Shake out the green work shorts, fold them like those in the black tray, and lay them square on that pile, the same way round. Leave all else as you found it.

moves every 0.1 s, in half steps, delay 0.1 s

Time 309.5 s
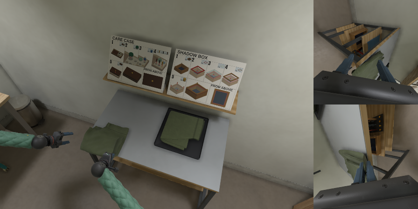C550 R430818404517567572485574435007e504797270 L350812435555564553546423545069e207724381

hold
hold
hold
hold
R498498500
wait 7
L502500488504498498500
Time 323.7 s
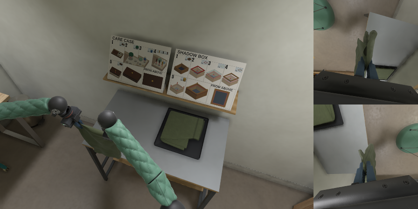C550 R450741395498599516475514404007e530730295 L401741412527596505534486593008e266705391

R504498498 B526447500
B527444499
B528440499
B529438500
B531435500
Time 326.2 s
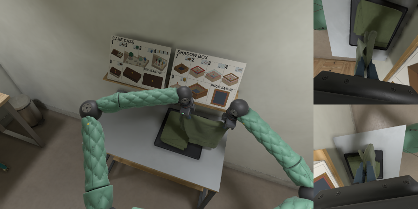C550 R608741414497599516474514405007e683730313 L559741432527596505534486593008e419705411

B505491500
hold
hold
hold
hold
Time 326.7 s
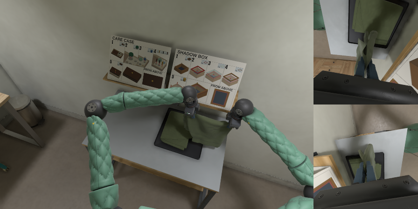C550 R610741415498599516474514405007e685730313 L561741432527596505534486593008e422705411

hold
hold
hold
hold
R496496498 L496496498
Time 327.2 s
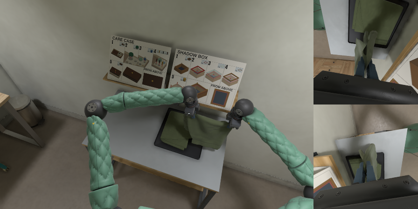C550 R611741415497599516474514405007e685730313 L561741432527596505534486593008e422705412

hold
hold
hold
hold
hold
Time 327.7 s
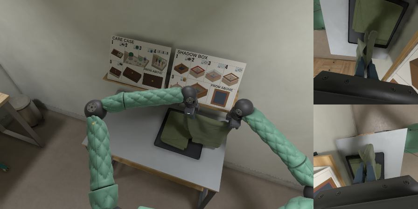C550 R610741415497599516474514405007e685730313 L561741432527596505534486593008e422705412

hold
hold
hold
hold
hold
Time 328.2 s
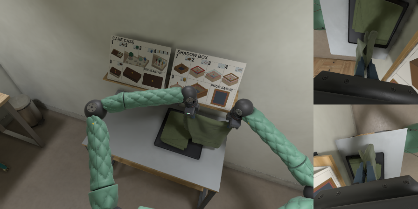C550 R610741415497599516474514405007e685730313 L561741432527596505534486593008e422705412

hold
hold
hold
hold
hold
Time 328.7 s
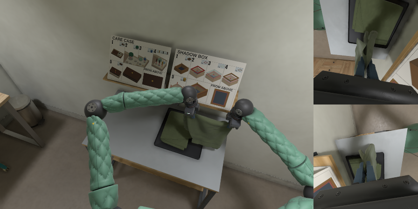C550 R610741415497599516474514405007e685730313 L561741432527596505534486593008e422705412

R502496494500498500500 L500496490500496498500
R508496492500494500500 L503496478498492498500
R516496486498490498500 L509496466496488496500
R522496483498486498500 L513496454494484494500
R528496481498482498500 L517498442494478492500
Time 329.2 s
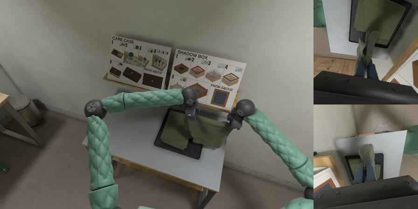C550 R614741412497599515480514403007e687731310 L563741426529596505526487596008e422704411

R530498481498480498500 L522496436492476490500e512494500
R531498479496478496500 L526496433490474490500
R532498481496476494500 L526496433488472490500
R530496483496476494500e506492484 L528498435488472490500
R528498485496478494500e507478478 L527498439488474490500
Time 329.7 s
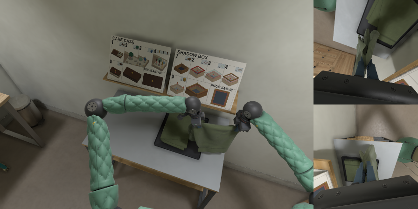C550 R622742408497599512498512401007e690731304 L569742411535594505505493600008e425701411

R528496487498478494500e504480482 L529498439488474490500
R528498489498478494500 L529498441488474490500
R526498491496478494500 L531498445488474490500
R526500495496476492500 L533498449488474488500e530492503
R524500497498476492500 L533498451488474488500e532490501
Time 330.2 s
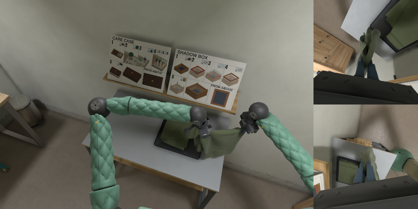C550 R629742406500600509518508402007e692729299 L578742397541591505481503598008e431697410

R524498497498476492500e500492496 L533498451488474490500e534490501
R522500497498478492500e498480494 L535500453486474490500e538494503
R522498501498478492500e498484498 L537500455486474490500
R520504502498478492500e500498500 L537504461486474488500
R518506502498478492500 L535506463486476488500
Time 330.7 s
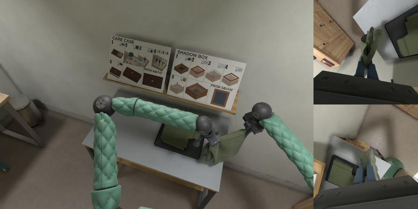C550 R636743405505600507538505408007e692725296 L588743385548588505460517590008e439692409

R518508502500478492500 L535508467486476490500
R516510500500478490500 L535508467486476490500
R514510500500480490500 L533510467486476490500
R512512500500480490500 L533512467484474488500e536502503
R512512500500480490500 L533514469484474488500e538502503
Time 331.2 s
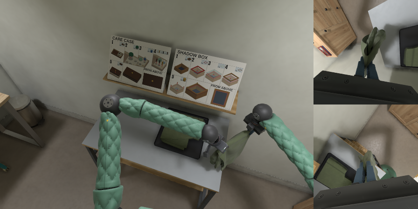C550 R641746406511599508555501417007e693727295 L598746377554584506444531577008e448690409

R512514500500480490500 L533514471484476488500e538506505
R512514500500480490500 L533514473484478488500
R510518500500480490500 L533514475484476488500
R510518500500478488500 L533518475484476488500
R510518500500478488500 L533518473484476488500
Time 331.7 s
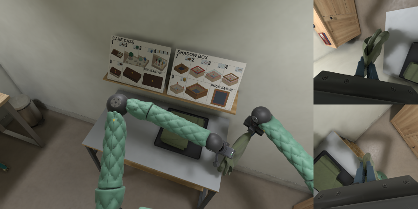C550 R645752407518598510571494429007e694728294 L608752370562578507432549556008e457690409

R508518498500480488500 L533520475484476488500e542516505
R508520498500480488500 L533520475484476486500
R506522498500480488500 L533520477484478486500
R506524500500478486500 L533524477484478486500
R504528500500478484500 L533528479484478484500
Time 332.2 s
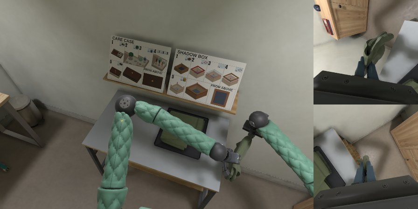C550 R647758406525596513580487442007e695731292 L616757364568573509429561536008e467695410

R502534500500478484500 L530534481484478484500e542558519
R500540502500478480500 L526540485486482482500e535572523
R498546506501480478500 L522544491490486480500e527588527
R498552512501482476500 L518552498490488480500e519606530
R498558518501484474500 L518558506490490480500e513618530
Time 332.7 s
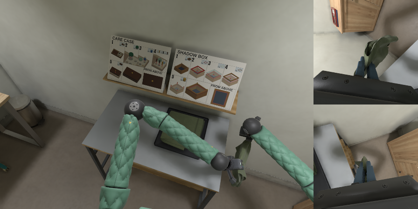C550 R648770408539590519587471459007e695734293 L625770361577562513436576516008e475713416

R501560524499484472500 L520560514492490480500e509624528
R503562528497486472500 L520564518494492480500e507628522
R505564532497486472500 L519566524494492482500e502628518
R507562534497488472500 L519564530494492482500e498622512
R507560540497488472500 L521562535494494484500e492632508
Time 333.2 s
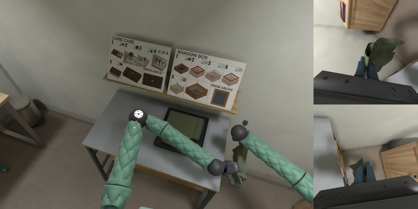C550 R650787416557579523581450471007e692737301 L631787367585550515448585506008e476742421

R511558544497490474500e477520553 L521560541496494486500e488656500
R513552554497490478500 L521556551496496490500e482662494
R517536562496492482500 L521540561498496492500e484622490
R516532566494494486500 L516534568e484568494
R516520572494496488500 L514522574e484522500
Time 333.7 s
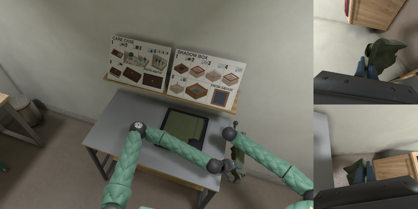C550 R654800430568569523573435479007e686740314 L637800380588544517455589501008e473771420

R510510576496496490500 L508512576e488496502
R506508574498496492500 L504508576e486490504
R504504566 L502504568e488488504
R503500556500498498500 L501502558e494490502
R501496542 L501498544e496488502
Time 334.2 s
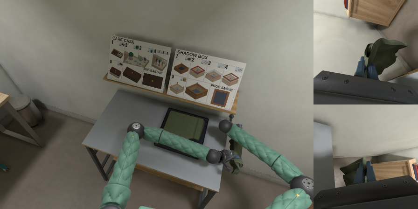C550 R656803447572566523570430483007e678740327 L639803397588544517455589502008e469768421

R501496528 L497496532
R500496514 L496494518
R498496506 L496494506
hold
hold
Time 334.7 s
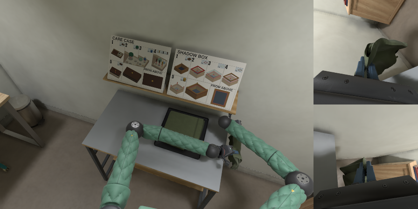C550 R657803452571566523570430483007e676741330 L639803403588544517455589502008e468766421

hold
hold
hold
hold
hold
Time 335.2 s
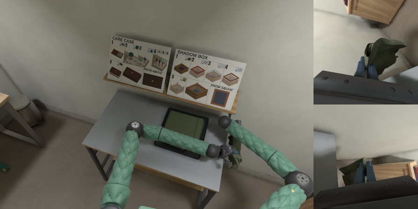C550 R657803452571566523570430483007e676741330 L639803403588544517455589502008e468766421

R498494498500500498500
hold
hold
hold
hold
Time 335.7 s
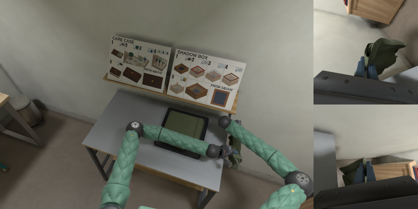C550 R657803452572566523569430483007e676741330 L639803403588544517455589502008e468766421

hold
hold
hold
hold
R492496502 L490496500
R484496504 L484496504
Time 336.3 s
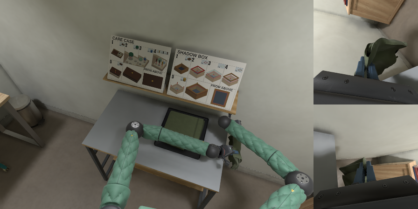C550 R657803452572566523569430483007e676741330 L639803403588544517455589502008e468766421

R474496507 L474496507
R466496511 L466494509
R458494513498500498500 L458494511e466496503
R452494515 L452494515e460492503
R446494519498500500500 L446496515e452492503
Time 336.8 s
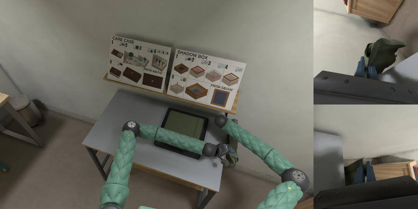C550 R649803455572566522569430484007e671741336 L632803405588544517455589502008e459766422

R444496519498500500500 L444496519e446490503
R442496519 L442496519
R441496521498500498500 L442494519
R441496521498502498500 L442494519
R440496519498502498500 L440496519e446488497
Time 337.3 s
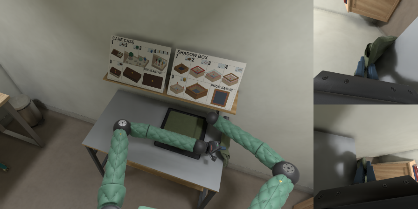C550 R635803460573566520569429485007e662741346 L618803410588544517455589502008e444764422

R440494519498500500500 L440496519e442484497
R442494519498500500500 L440496517e448486495
R442496519498500500500 L440498519e446490493
R441496521498500498500 L442496519e446484493
R442496519498500498500 L442496519e448486491
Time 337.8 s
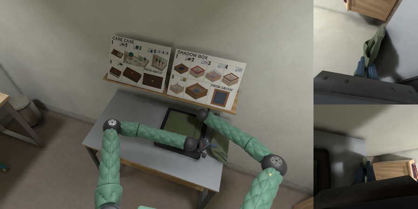C550 R619802466573566518568428486007e652741355 L601802416588544517455589502008e429760421

R440498517498500500500 L442498519e448484491
R442494519498500500500 L442494519e450482489
R442500519 L442498517e448480489
R444496519498502498500 L444496517
R442500517 L442500517
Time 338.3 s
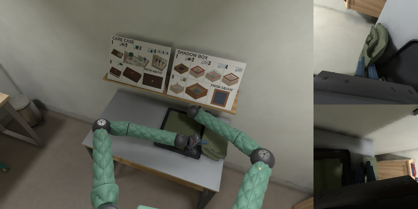C550 R605803471574566516568428487007e640743364 L588803421588544517455589502008e414756417

R442494519498500500500 L444494519500502500500
R444496517498500500500 L444498517
R446498517498500500500 L444500517498502500500
R446500517498500500500e429496534 L444500517498502500500e466450487
R446498519498500500500e423484534 L446498517500504500500e470438487
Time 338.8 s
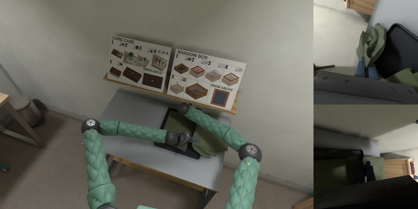C550 R591803476574566514567427488007e627743371 L573803426589544515456590502008e401748413

R444496519e421490534 L444496517500504500500e472434485
R444498517498500500500 L444500515498504502500e480432486
R444500517 L444500517498504502500
R444498517498500500500 L446498517498506500500
R446500517 L446502517498506500500
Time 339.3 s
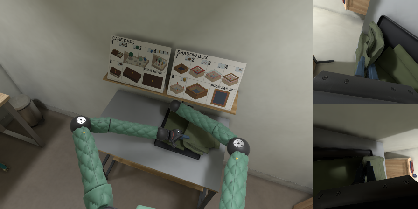C550 R576803481574566512567426489007e611741377 L558803431589544512455589503008e392732407

R444498517498500500500 L446500517498506502500
R444498517 L444500517498506502500
R442498517498500500500 L444498517498506502500
R446498517 L444500517498506502500
R448500517 L448500515498506502500e514448488
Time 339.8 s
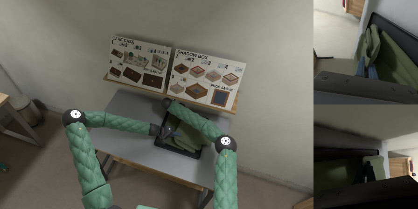C550 R560804487575566510567426490007e595743382 L542804437589544505455589504008e393708402

R452500515498500498500 L452500515498506500500e504472490
R458500511 L460500511498504500500e500488494
R466498509 L466500509498504502500e498500498
R478496505 L476498505e494506500
R482496504 L482500504e498512504
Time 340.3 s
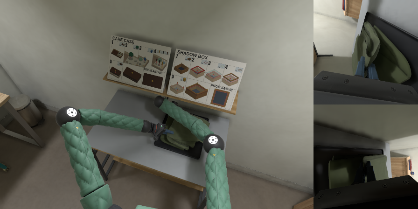C550 R550805490575565509566425491007e583745384 L532804441589545501455589504008e389705398

R492496502 L492498500500502500500e504510506
R496498498500500500500 Le508510508
hold
hold
hold
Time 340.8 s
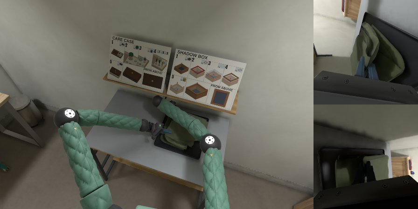C550 R548805491575565509566425491007e581746384 L531805441589545500455589504008e388705398

hold
R504496498 L502496498
R506496496 L506496496
R506496496
hold
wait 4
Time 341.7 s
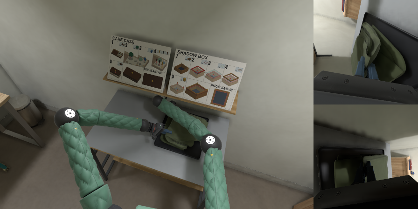C550 R549805491575565509566425491007e581746384 L531805441589545500455589504008e388705398

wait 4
R498500498 L496500498
R492504500500502500500 L492504500498502498500
R486508502498502500500 L486508502498504498500e504518510
R480510504 L482510504496506498500e502522510
R478512503498500500500 L478512505e498522508
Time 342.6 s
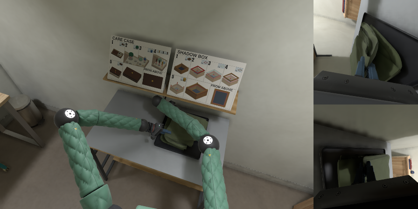C550 R546807492575565507566425491007e577747384 L529807442590544498456590504008e387707398

R478512501498502500500 L476512503498504500500e496522506
R478510501 L476510503500502500500e494522504
R478508503500502498500 L478508503e494524504
R480506502 L482506504e496520504
R486502502 L486502502e496516504
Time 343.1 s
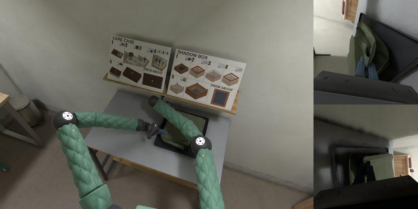C550 R540810493576564505565424490007e567751385 L522810444590544496456590504008e383711397

R494500498 L492500500e502512506
Le508508508
R502498496
hold
hold
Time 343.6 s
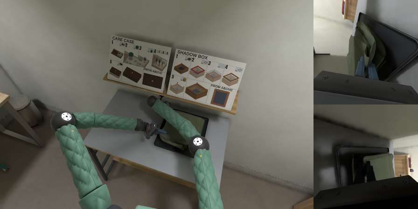C550 R539810494576564505565424491007e566752385 L522810444590544496456590504008e382711396

hold
R502496496500500500511 L502496496500500500510
R504494496 L502492496
R506490496500500500523 L504488498500500500514
R508488494 L506486498
R508492494500500502512 L506490498500500502512
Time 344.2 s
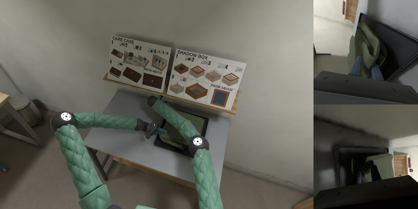C550 R540809493577564505564424491030e566751385 L522809444590543496457590504030e382711396

R512488496 L506486496
R508492496 L504490496
R502490496 L500490498
R492488494 L492490498e494514502
R482486494 L482490498
